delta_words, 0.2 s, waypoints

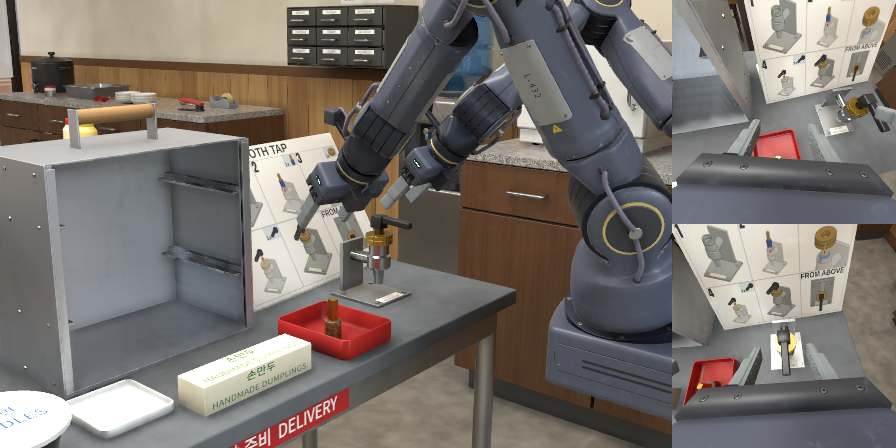R 114 290 1365, -52 72 46, 67 0 75, 63. L -19 288 1220, -38 71 59, 84 0 54, 66. Base. Camera 486, 0 24 97, 100 0 0

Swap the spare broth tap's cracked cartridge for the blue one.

R right 15 up 21 near 14 tipaway 0 L right 0 B500500500
